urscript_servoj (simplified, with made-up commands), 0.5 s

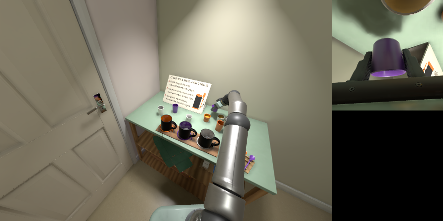R joints 29 67 2 37 25 58 -67, 781 -305 71, 48 19 -86, -46 89 -6, 51. Torso joints 424. Camera 19 147 667, 78 -2 -63, -3 -100 0
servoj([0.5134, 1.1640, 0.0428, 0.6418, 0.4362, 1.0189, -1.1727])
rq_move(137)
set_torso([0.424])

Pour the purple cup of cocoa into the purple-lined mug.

servoj([0.5827, 1.2526, 0.1443, 0.6527, 0.5450, 0.8786, -1.2285])
rq_move(160)
